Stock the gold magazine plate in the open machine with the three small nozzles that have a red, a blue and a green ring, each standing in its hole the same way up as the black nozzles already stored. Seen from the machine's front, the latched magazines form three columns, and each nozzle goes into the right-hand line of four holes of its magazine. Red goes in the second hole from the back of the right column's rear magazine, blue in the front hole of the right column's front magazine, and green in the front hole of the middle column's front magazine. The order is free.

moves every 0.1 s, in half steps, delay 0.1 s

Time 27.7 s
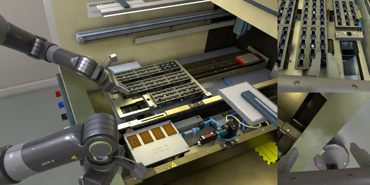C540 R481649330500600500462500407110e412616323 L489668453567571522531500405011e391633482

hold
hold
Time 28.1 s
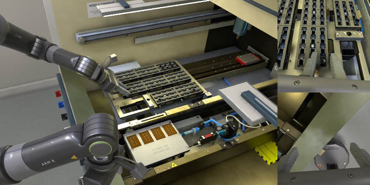C540 R481649330500600500462500407110e412616323 L489668453567571521531500405027e391633482

L494454493500498500500
L490438482500494500538
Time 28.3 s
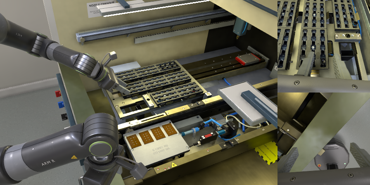C540 R481649330500600500462500407110e412616323 L489663452567571522531500405039e393629485

L486434467500490500500
L480438454500486500540
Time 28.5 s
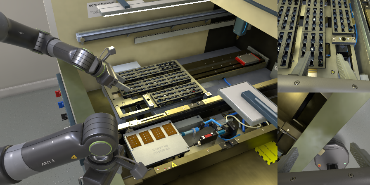C540 R481649330500600500462500407110e412616323 L487656449566571524535500406068e397629484

L480448454500486500534
L482460462502488499528
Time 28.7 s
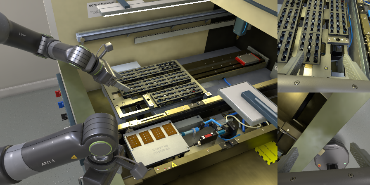C540 R481649330500600500462500407110e412616323 L486651445565571527539499408089e399631482

L486474475502492499500
L492484486500496500500
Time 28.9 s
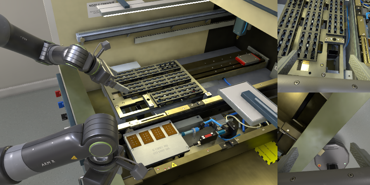C540 R481649330500600500462500407110e412616323 L484647441564571530542500409110e402636476

L496490493500498500500
hold
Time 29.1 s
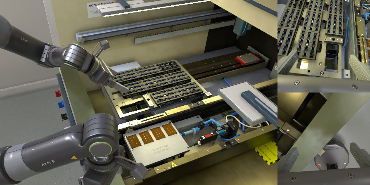C540 R481649330500600500462500407110e412616323 L484646440564571531543500410110e404638473

hold
hold
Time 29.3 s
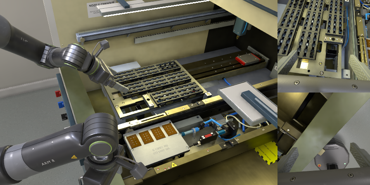C540 R481649330500600500462500407110e412616323 L484646440564571531544500410110e404638472

hold
hold
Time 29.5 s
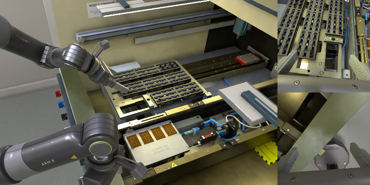C540 R481649330500600500462500407110e412616323 L484646440564571531544500410110e404638472

hold
hold
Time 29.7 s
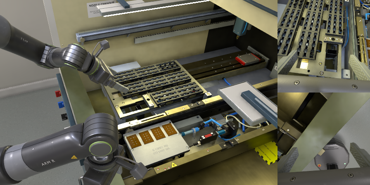C540 R481649330500600500462500407110e412616323 L484646440564571531543500410110e404638472

hold
hold
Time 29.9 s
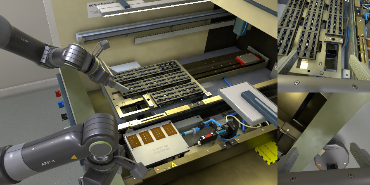C540 R481649330500600500462500407110e412616323 L484646440564571531543500410110e404638472

done
